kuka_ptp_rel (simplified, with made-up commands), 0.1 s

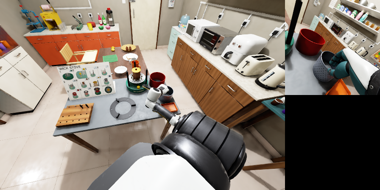R joints -9 33 102 -26 -86 91, 356 -541 114, 12 -35 -93, 13 -92 36, 14, tips 15 32 124, 21 62 126, 4 61 126, -12 62 122, -28 64 109. Torso joints 413. Base. Head -41 49. Camera 52 -57 713, 49 -43 -76, -66 -75 0

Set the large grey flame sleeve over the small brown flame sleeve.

PTP_REL {A1 -0.08, A2 -0.45, A3 -0.94, A4 -0.31, A5 1.02, A6 0.60}
GRIP(4.3)
SET_thumb({thumb_x -0.1, thumb_y 2.7, thumb_z 0.0})
SET_index({index_x 0.0, index_y -3.0, index_z 0.0})
SET_middle({middle_x 0.0, middle_y -3.0, middle_z 0.0})
SET_ring({ring_x 0.0, ring_y -2.5, ring_z 0.0})
SET_little({little_x 0.0, little_y -2.5, little_z 0.0})
